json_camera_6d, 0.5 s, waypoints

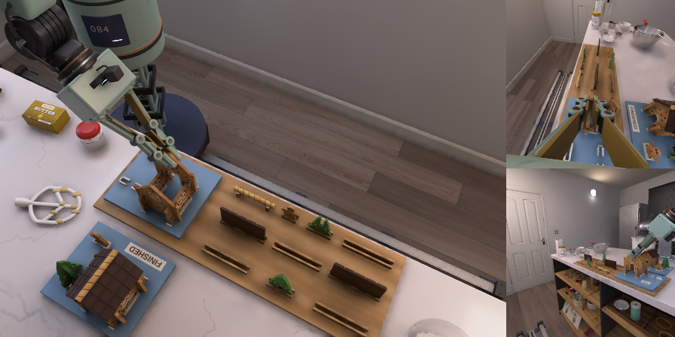R -183 -25 904, 61 67 42, -48 73 -48, 7. Base. Camera 892, 0 -55 -84
{"arm": {"position": [-0.183, -0.025, 0.904], "rotation": [0.628, -0.095, -0.772, -0.480, 0.733, -0.481], "gripper": 0.007}, "base": [0.000, 0.000, 0.000]}

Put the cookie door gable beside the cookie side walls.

{"arm": {"position": [-0.183, -0.019, 0.914], "rotation": [0.630, -0.094, -0.771, -0.481, 0.732, -0.482], "gripper": 0.008}, "base": [0.000, 0.000, 0.000]}
